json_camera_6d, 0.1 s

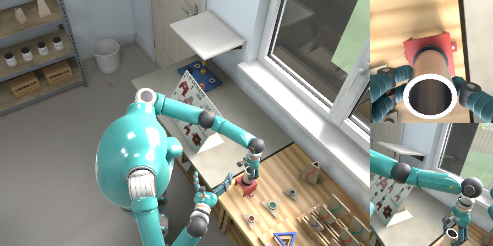R 114 219 1394, 30 -69 66, 92 3 -39, 126, tips 0 -75 146, 12 74 147, -12 74 147. L 327 251 1734, 0 62 78, -31 -74 59, 41, tips 0 29 146, 12 -28 147, -12 -29 146. Base. Camera 1665, 1 -63 -78
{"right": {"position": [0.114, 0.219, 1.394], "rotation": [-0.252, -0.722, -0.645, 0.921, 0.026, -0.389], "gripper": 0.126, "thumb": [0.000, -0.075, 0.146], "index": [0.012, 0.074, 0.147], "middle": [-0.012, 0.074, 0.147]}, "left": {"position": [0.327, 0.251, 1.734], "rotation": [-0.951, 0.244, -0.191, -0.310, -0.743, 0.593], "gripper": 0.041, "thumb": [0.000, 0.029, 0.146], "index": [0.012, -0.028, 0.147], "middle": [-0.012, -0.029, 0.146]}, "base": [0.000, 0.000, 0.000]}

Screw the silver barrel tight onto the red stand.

{"right": {"position": [0.114, 0.219, 1.394], "rotation": [-0.252, -0.721, -0.645, 0.921, 0.026, -0.389], "gripper": 0.126, "thumb": [0.000, -0.075, 0.146], "index": [0.012, 0.074, 0.147], "middle": [-0.012, 0.074, 0.147]}, "left": {"position": [0.327, 0.251, 1.734], "rotation": [-0.959, 0.224, -0.176, -0.285, -0.749, 0.598], "gripper": 0.025, "thumb": [0.000, 0.000, 0.134], "index": [0.012, -0.006, 0.139], "middle": [-0.012, -0.007, 0.140]}, "base": [0.000, 0.000, 0.000]}
